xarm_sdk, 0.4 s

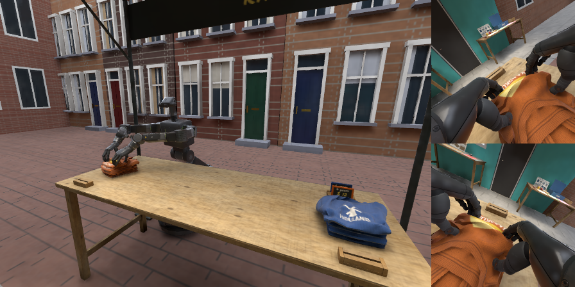R 651 -45 90, 11 27 -96, 99 8 14, 58, tips 16 18 125, 21 89 127, 4 93 126, -13 94 121, -28 95 107. L 657 71 90, 9 -28 -96, -98 16 -14, 48, tips 16 -23 124, 21 -84 126, 4 -88 125, -13 -88 121, -28 -89 109. Base. Camera 1349 1440 545, -79 -58 -22, -59 81 0
right.set_servo_cartesian([651.3, -45.0, 89.6, 172.0, -15.1, 96.7])
right.set_gripper_position(515)
right.move_thumb(15.9, 18.1, 125.1)
right.move_index(21.0, 89.4, 127.4)
right.move_middle(4.1, 93.1, 125.5)
right.move_ring(-12.7, 93.7, 121.5)
right.move_little(-27.8, 94.7, 107.1)
left.set_servo_cartesian([657.1, 70.8, 89.8, -171.8, -14.8, -101.5])
left.set_gripper_position(421)
left.move_thumb(15.9, -23.3, 123.5)
left.move_index(20.8, -84.2, 125.8)
left.move_middle(3.8, -87.5, 125.0)
left.move_ring(-12.6, -87.7, 121.5)
left.move_little(-27.6, -89.5, 109.1)
base.move(0.0, 0.0, 0.0)

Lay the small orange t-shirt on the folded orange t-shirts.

right.set_servo_cartesian([646.3, -45.5, 88.4, 171.9, -15.1, 96.7])
right.set_gripper_position(322)
right.move_thumb(16.1, 27.9, 122.6)
right.move_index(21.0, 78.9, 124.8)
right.move_middle(4.2, 81.2, 124.4)
right.move_ring(-12.7, 79.0, 121.5)
right.move_little(-27.2, 80.9, 108.8)
left.set_servo_cartesian([651.5, 71.0, 88.6, -171.8, -14.8, -101.5])
left.set_gripper_position(456)
left.move_thumb(14.9, -13.7, 124.8)
left.move_index(20.8, -83.8, 125.6)
left.move_middle(3.9, -82.5, 125.3)
left.move_ring(-12.6, -83.8, 121.5)
left.move_little(-27.5, -84.7, 109.2)
base.move(0.0, 0.1, 0.0)
